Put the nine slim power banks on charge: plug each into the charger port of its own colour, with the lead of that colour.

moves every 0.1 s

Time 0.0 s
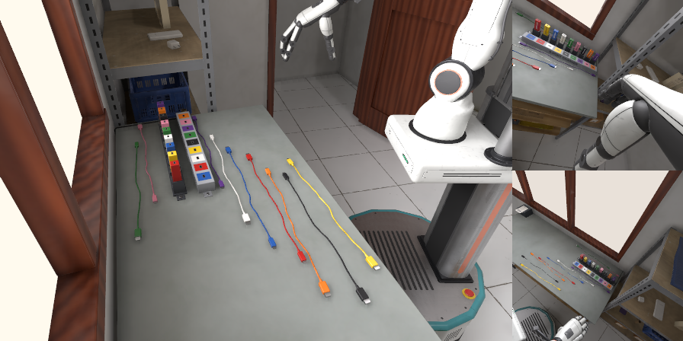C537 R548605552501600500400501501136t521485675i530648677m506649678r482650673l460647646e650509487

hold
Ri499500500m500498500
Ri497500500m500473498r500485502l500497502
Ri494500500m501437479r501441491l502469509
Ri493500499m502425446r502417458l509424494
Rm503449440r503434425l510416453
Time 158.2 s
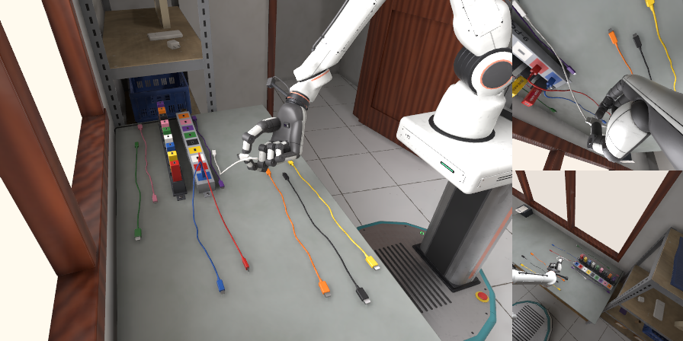C537 R494628430425508434520597489001t524550655i525580659m509564589r486561579l469559572e600505468

hold
hold
R501496501496505496500
R501493502492511492500
R501492502492514491500
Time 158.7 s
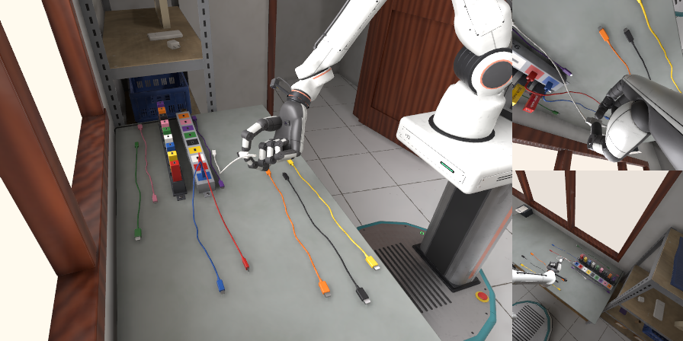C537 R494626431419509442526594479001t524550655i525580659m509564589r486561579l469559572e601504467

R501491502492514491500
R502486497492514491500
R502479491493513491500
R503469480494511492500
R504461472495510494500
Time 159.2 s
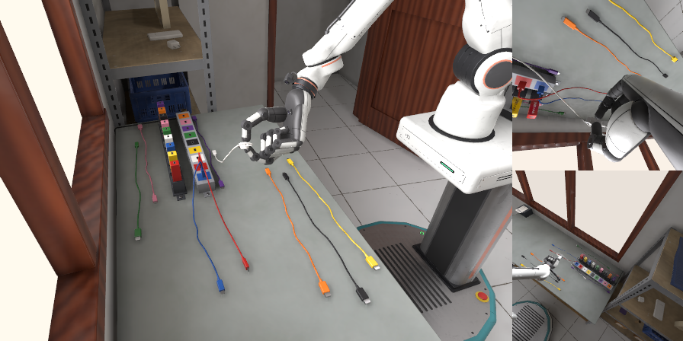C537 R494616426409517462533586460001t524550655i525580659m509564589r486561579l469559572e612499464

R505458467496508496500
R505458467497507497500
R503460469498506497500
R503462471498505498500t502514493i504484490
R503463472497505499500
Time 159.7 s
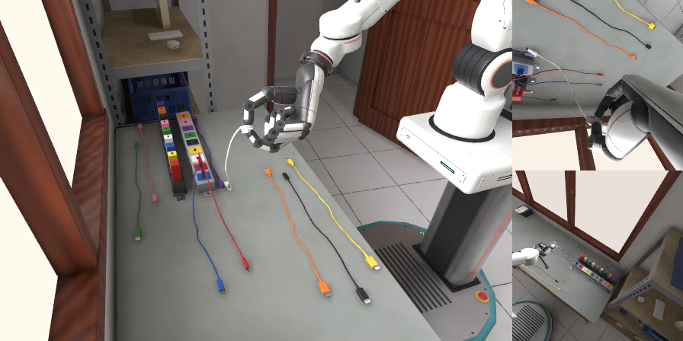C537 R496595409406520473531582453001t525550655i528580658m509564589r486561579l469559572e628494460

R504465474496505499500
R503466475496504499500
R503469477496503499500
R503469479496503500500
R503470482497503500500
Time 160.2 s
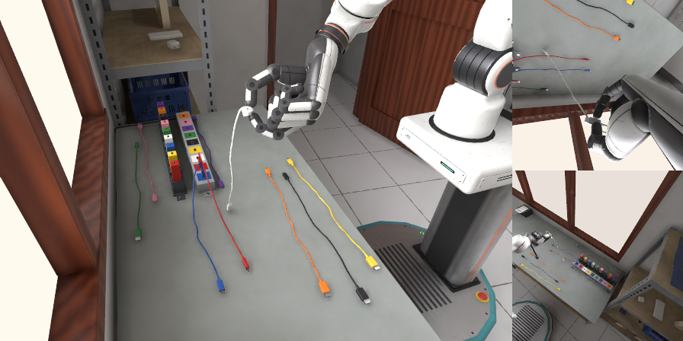C537 R497577397404520479528579445000t524550655i530579658m509564589r486561579l469559572e636492460

R502471487498502500500
R501473491499502500500
R501478496500502499500
R501480499
R501481501501501500500
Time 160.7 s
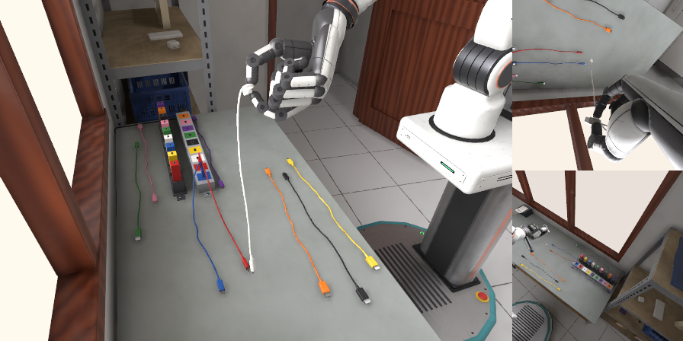C537 R497565393404521482527578444000t524550655i530579658m509564589r486561579l469559572e639492461

R501482501501501500500t504514493i499486491
R500486501
R500492501
hold
hold
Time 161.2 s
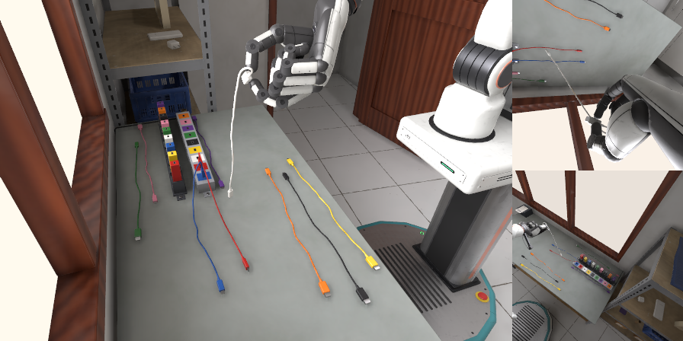C537 R497560393404521483527579444001t524549655i528579658m509564589r486561579l469559572e641492461

R501499501
hold
R501499501500501500500
hold
hold
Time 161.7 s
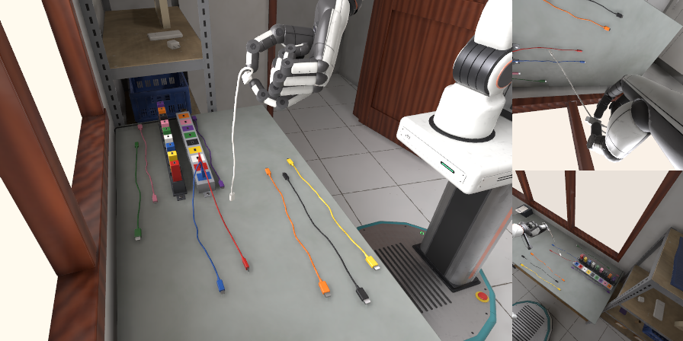C537 R497560393404521484527579444001t524549655i528579658m509564589r486561579l469559572e641492461

hold
hold
hold
hold
Rt505515493
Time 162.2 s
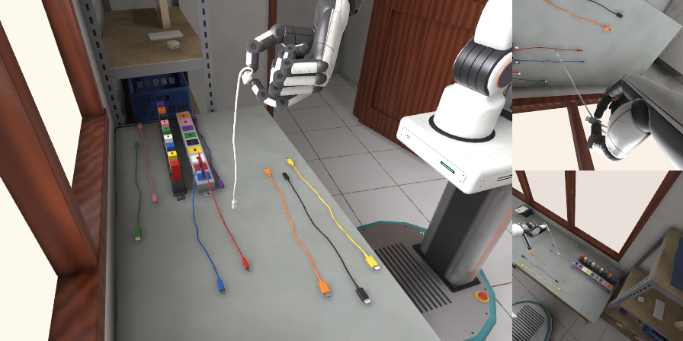C537 R497560393404521484527579444001t524549655i528579658m509564589r486561579l469559572e641492461

hold
hold
hold
hold
hold
